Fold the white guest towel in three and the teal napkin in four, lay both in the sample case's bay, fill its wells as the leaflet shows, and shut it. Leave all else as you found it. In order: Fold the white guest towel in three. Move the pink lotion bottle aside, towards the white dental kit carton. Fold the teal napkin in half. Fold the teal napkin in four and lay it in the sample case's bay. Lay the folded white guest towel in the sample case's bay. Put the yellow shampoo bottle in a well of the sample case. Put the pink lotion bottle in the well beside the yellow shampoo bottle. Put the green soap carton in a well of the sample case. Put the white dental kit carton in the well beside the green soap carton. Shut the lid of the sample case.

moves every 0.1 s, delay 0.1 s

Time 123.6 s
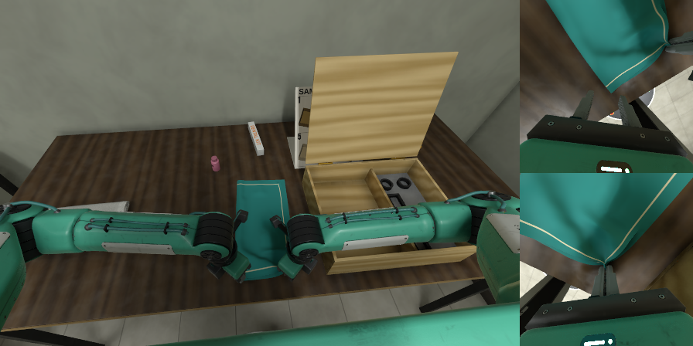C549 R527674310500600500567500574002e619606311 L485664305507600501580495440048e392605305 E494549

R501492499500498500500 L512521499500500506500
L506518500
L501514499500500501488
L499507499
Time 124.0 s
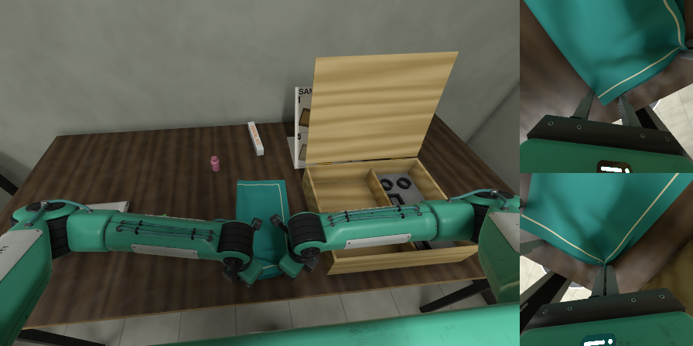C549 R527672310500600500565500576002e619605312 L489672305500600500580500440047e398608307 E494549

L499507499500499501490
L498507499499499501490
L498507500499499500490
L498507500500499500490
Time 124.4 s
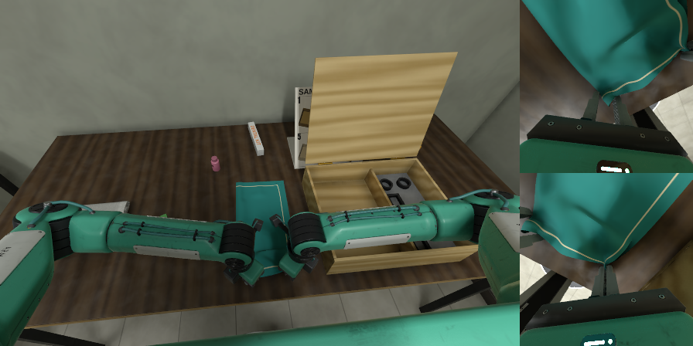C549 R527672311500600500565500576002e619605312 L490673306500600500580500440027e398608307 E494549

L498507499500499501491
L498507498499499501491
L498507498499499501495
hold
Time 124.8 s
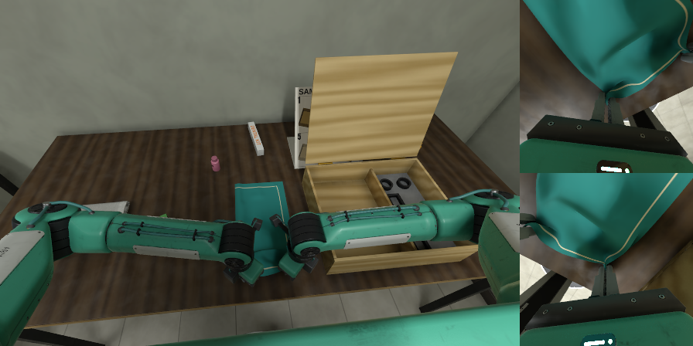C549 R527672311500600500565500576002e619605312 L489672306500600501581500441007e398608307 E494549

hold
hold
R500494501503499502500 L498500500499502499500
R499488503505498504500 L498493502498504497500
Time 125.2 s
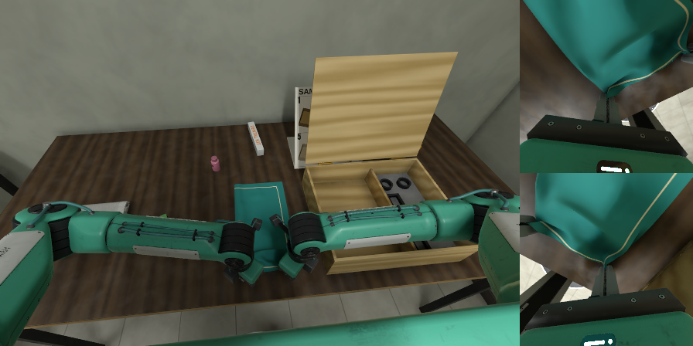C549 R527672311499600500565500576002e619605312 L489672306501600501581500441002e398608307 E494549

R499485504507497505500e510489499 L499483504498506495500
R500483504509496506500 L499476505499506495500
R500478507510495506500 L499471507499507495500
R499474511509494505500 L499468511498509495500
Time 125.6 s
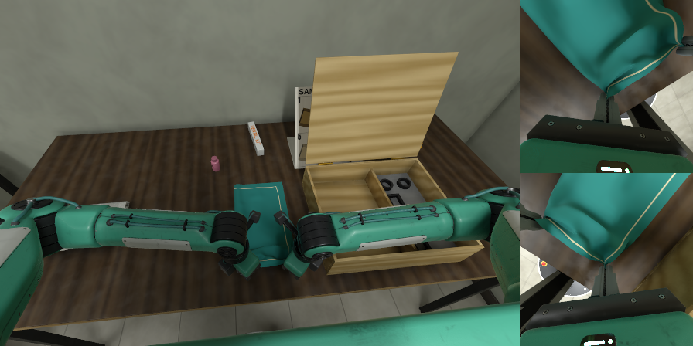C549 R527665312491599512561496579002e623602310 L489665308507600498575493435002e395605307 E494549

R499467519508492503500 L499463520499510495500
R499461525507490500500 L498459527500511497500
R498457528507489499500 L497456531501512498500e497469512
R498456529506489498500 L498456532501512498500e498467512
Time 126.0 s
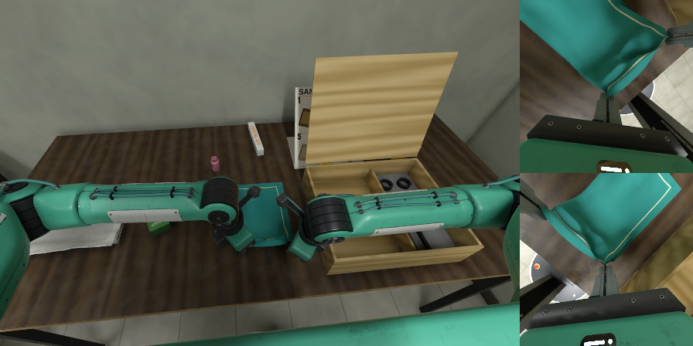C549 R527647323485596522549487586002e627591313 L488646319513599496562489422002e391591311 E494549

R499455530506489497500 L498455532501512498500
R499455530506489498500 L498455532501513499500
R498455530506488498500e500470509 L498456531501513499500
R498455530506488498500e499470508 L498456531501512499500
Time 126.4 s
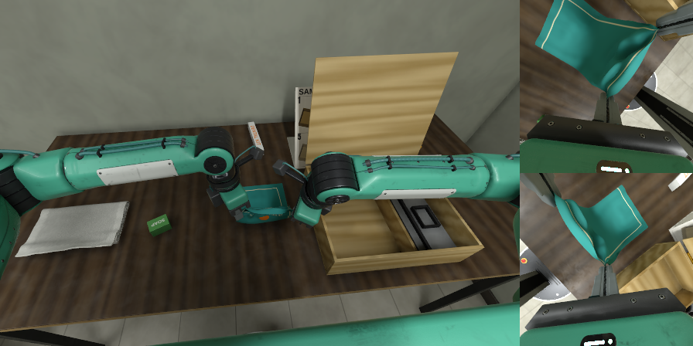C549 R526631335484595527535480591002e627582316 L488630332514599495547488413002e391582314 E494549

R498455530506489498500e500473506 L498456532501512498500
R499455529506489498500 L497456532501512498500
R499454528506490498500 L498455530501511499500
R499453528505491498500 L499454528501510499500
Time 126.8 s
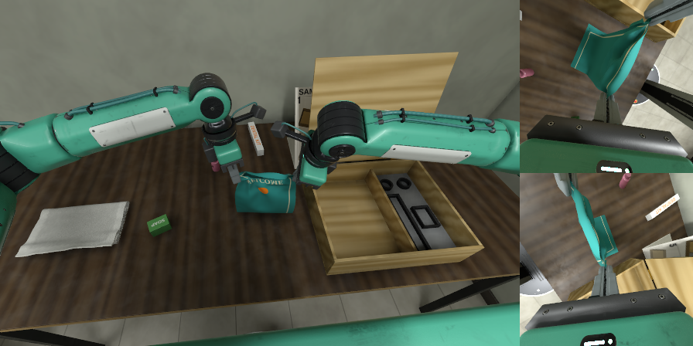C549 R526608350481593533517470594002e627567319 L487608347515599493528488405002e394568319 E494549

R499453527504491498500 L500453527502508499500
R499452525504492498500 L500452525502507499500
R500451523503493498500 L500451523501506500500
R501450522502494498500e492475505 L501450521501505500500e517470507
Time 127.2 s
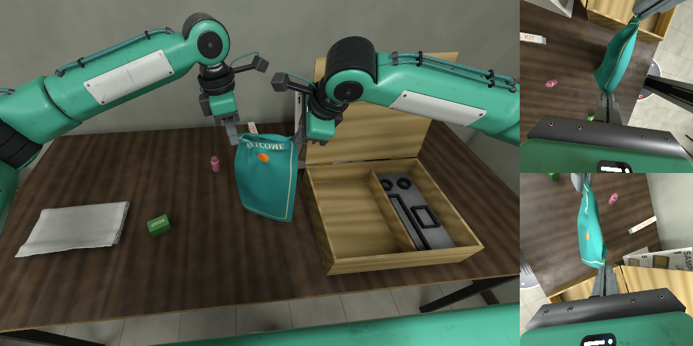C549 R526590360480591535506465594002e625560321 L486590357516598492518490402002e398561321 E494549

R501450522502495498500 L501449520501504500500e517469505
R501449521502495498500 L501449519501503500500e516463502
R501450521502495498500 L501450519501503499500e518459501
R501453519501495499500 L501452518502503500500e519464500
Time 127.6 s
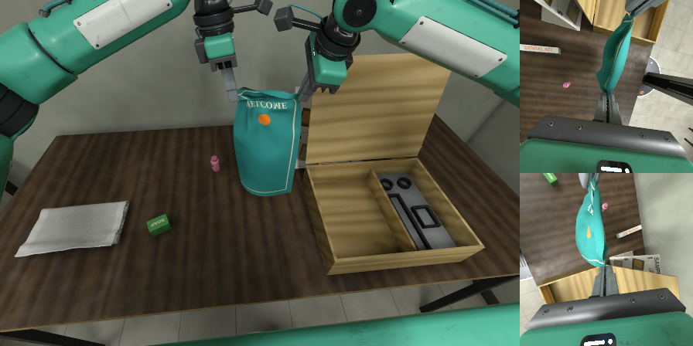C549 R527568370480591535497464593002e622549323 L487568366516598492512490401002e405546323 E494549

R500462515501496499500 L501462513e517471499
R500474510501498499500 L500474509501501500500e512475497
R500486504501499499500 L499486504e507485498
hold
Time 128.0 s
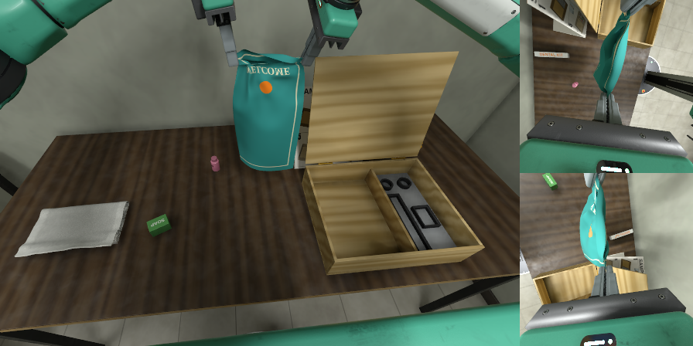C549 R527554376479591535492463592002e617541325 L488554372516598493509491401002e411532322 E494549

R499499499
L499500499
hold
hold
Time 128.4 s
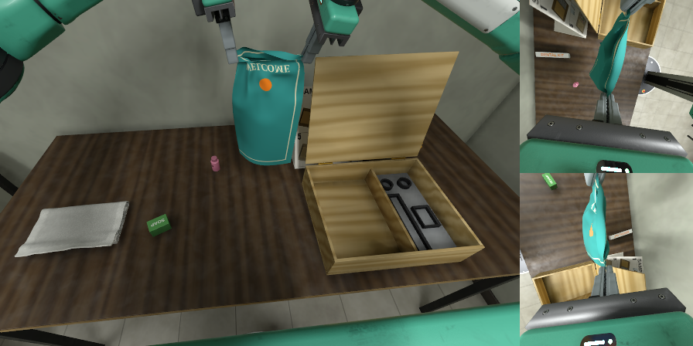C549 R527554376479591535492463592002e617541325 L488554372516598493509491401002e412530322 E494549

hold
hold
hold
B498498500
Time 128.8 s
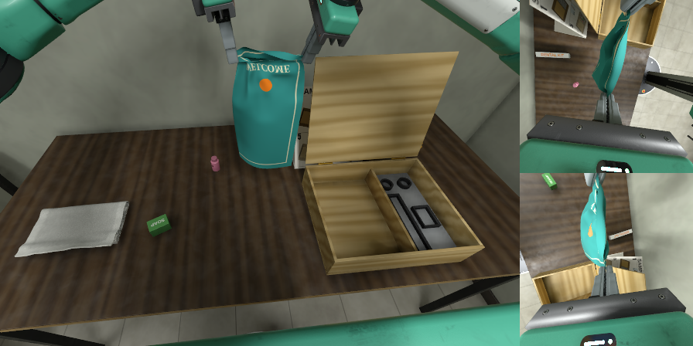C549 R527554376479591535492463592002e617541325 L488554372516598493509491401002e412530322 E494549

B493490500
B487478500
B480466499
B474458499
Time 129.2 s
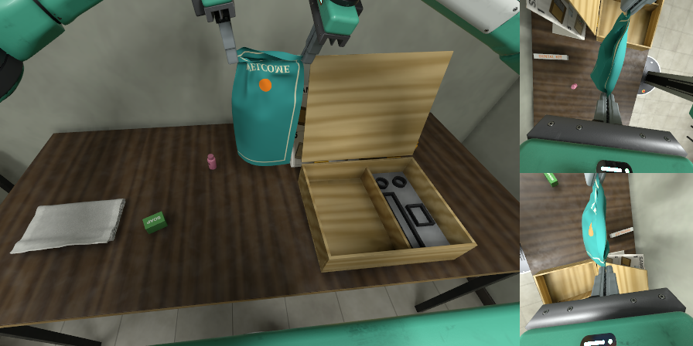C549 R527554376480591535491463592002e617541325 L488554372517598493509491401002e412530322 E494549

B470451499
B468447499
B467447499
B468449499
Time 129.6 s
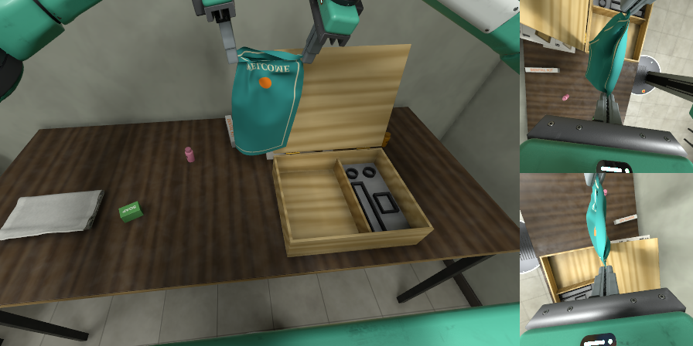C549 R527554376479591535492462592002e617541325 L488554372516598493509491401002e411530322 E494549

B471453499
B475460499
B481469499
B487479499
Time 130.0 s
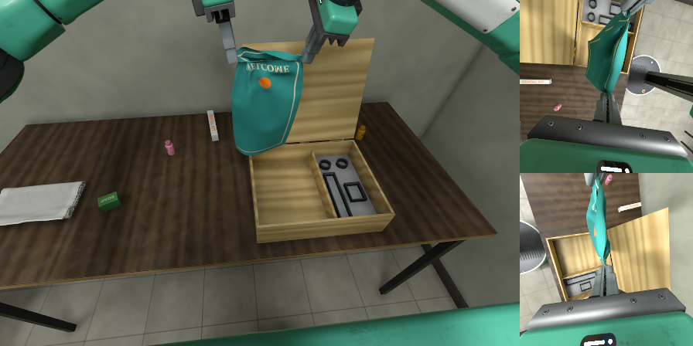C549 R527554376479591535492462592002e614541326 L487554373516599493509491401002e409531323 E494549

B495491500
hold
hold
hold
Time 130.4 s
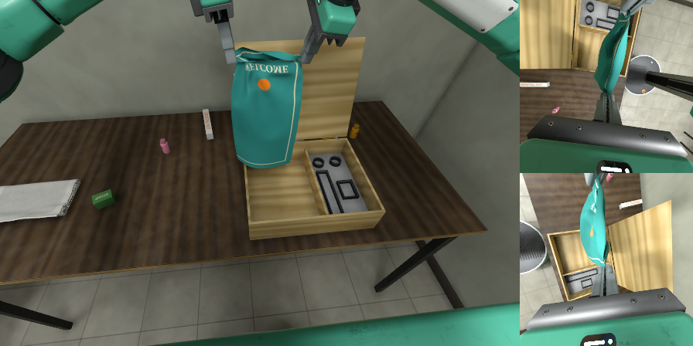C549 R526554376479591535492463592002e616541325 L487554373516598493509491401002e411531322 E494549

hold
hold
hold
hold
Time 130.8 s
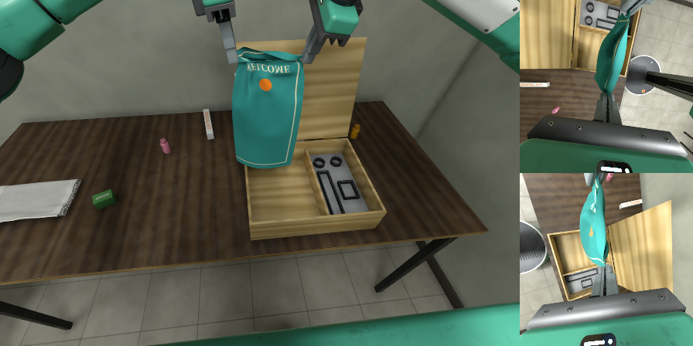C549 R527554376479591535492462592002e617541325 L488554372516598493509491401002e411530322 E494549

hold
R498499499
hold
hold
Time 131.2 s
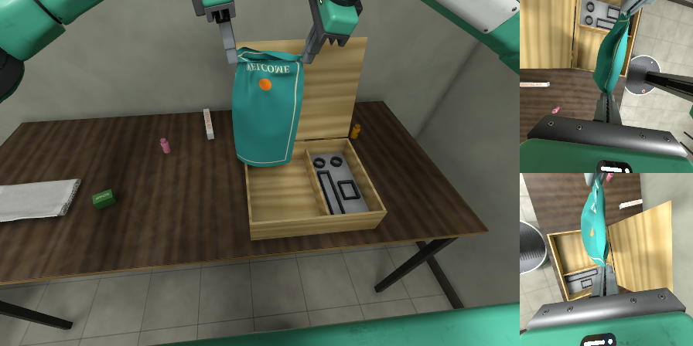C549 R527554376479591535492463592002e617541325 L488554372516598493509491401002e412530322 E494549

hold
hold
hold
hold
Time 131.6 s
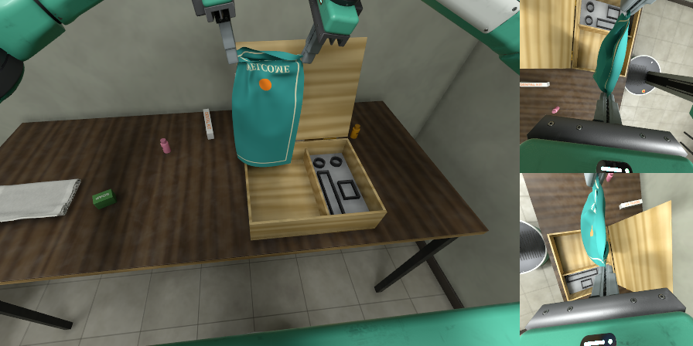C549 R527554376479591535492463592002e617541325 L488554372516598493509491401002e412530322 E494549

hold
hold
R504507503 L504507503
R510517510 L510517509
R517528517 L518528516
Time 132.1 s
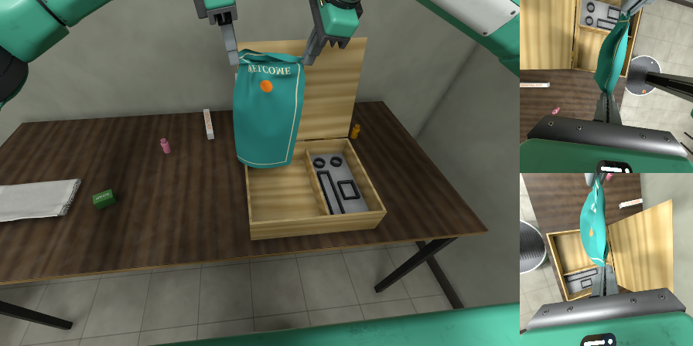C549 R529557378479591535492462592002e619543325 L490557375516598493509491401002e414532323 E494549

R522535522500499500500 L523536521
R523539523 L523540522
R521540519 L521540519501499500500e525518508
R514539509 L514539508e513518505
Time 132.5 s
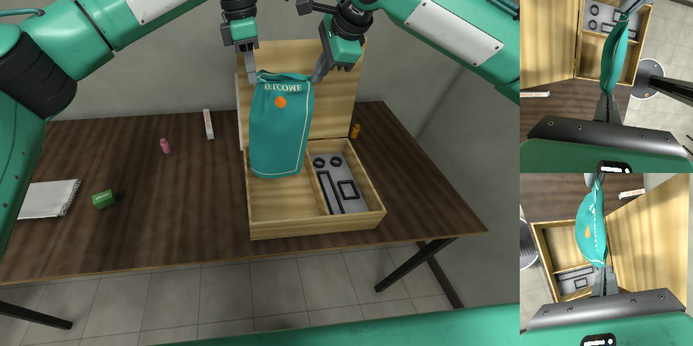C549 R537572387479591535491463592002e623550322 L498572383516598492509490401002e422539326 E494549

R507537497 L506537497e502520504
R502535486 L502535486e491521501
R501532479 L501533479e487520500
R502529474 L502530474e486517499
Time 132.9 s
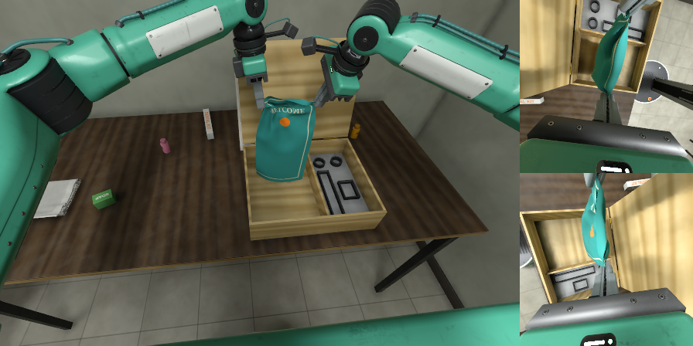C549 R541588385479591535491462592002e628558318 L502588381516598493510491401002e423546328 E494549

R503527472e514509487 L503528472
R503527471 L502527471
R503526470 L502527470
R503527470 L502527470
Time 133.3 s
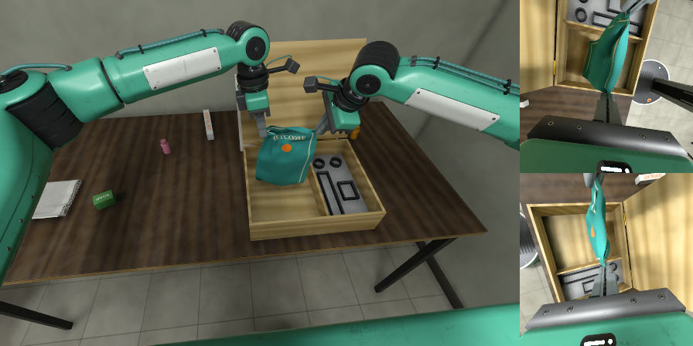C549 R542602374479591535491462592002e634564312 L503602370516599494510492401002e416553327 E494549

R503526471 L502527471
R503527471 L502527471
R502526470 L503527470499501499500
R502526470 L502526470
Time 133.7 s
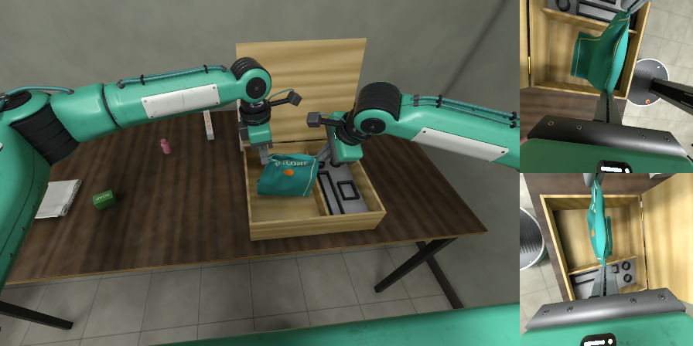C549 R544614361479591535491462592002e640569306 L505614357516598494510492401002e412560326 E494549

R503526471 L502527471
R503526471 L502527471
R503526471 L502526471e499511499
R502522475e506506491 L502521475e499510499
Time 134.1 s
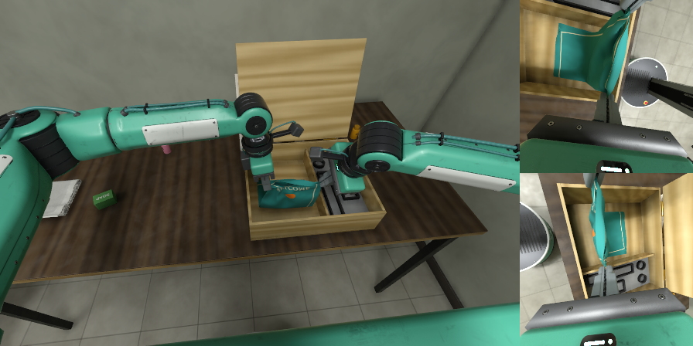C549 R546625349479591535491462592002e644573300 L506626345517598493510491401002e409567325 E494549

R501516482 L501516481
R500508490 L500509489
R499503495499500500500
hold
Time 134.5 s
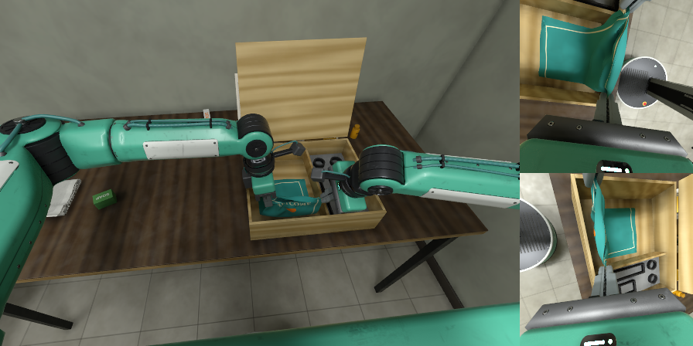C549 R546631343479591535491463592002e646575297 L507631339517598493510491401002e409571325 E494549

hold
hold
hold
R499502509501498499500 L498501509500502501500
R498505520501495498500 L497505521501505501500
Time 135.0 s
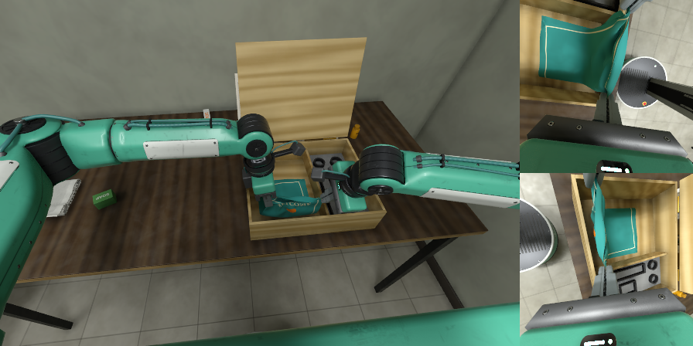C549 R546631343479591535491463592002e646575297 L507631339517598493509491401002e409571325 E494549

R496509531501493497500 L496509531501507501500
R495511537502492495500 L496511537501509502500
R495514537503490494500 L496513539502512502500
R496517536503489494500 L496516537502514502500e518503504
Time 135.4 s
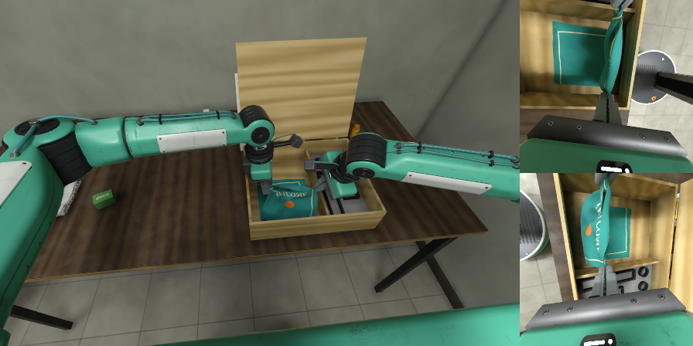C549 R545637359481592534476462589002e640577304 L506637356513599492495492400002e414573326 E494549

R496519533503488494500 L496518533502514502500
R497520530503488493500 L496518531502514502500
R497522528503487493500e483503517 L496520530502515502500
R496523528503487493500 L496521529502515502500
